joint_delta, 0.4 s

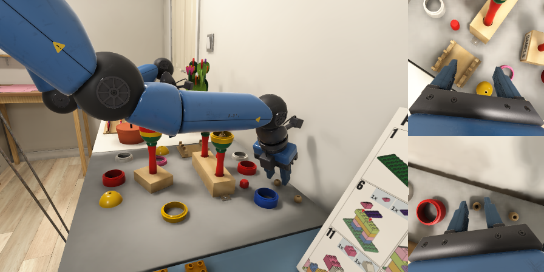R joints -9 37 49 10 -59 159, 726 -81 30, 41 21 -88, 45 -89 0, 35. L joints 9 7 104 27 -101 115, 515 185 87, 21 -42 -88, -89 -45 0, 75. Torso joints 694. Base. Camera 347 -536 339, 31 89 -34, 95 -31 4

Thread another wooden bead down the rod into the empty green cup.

R500507466503527494500
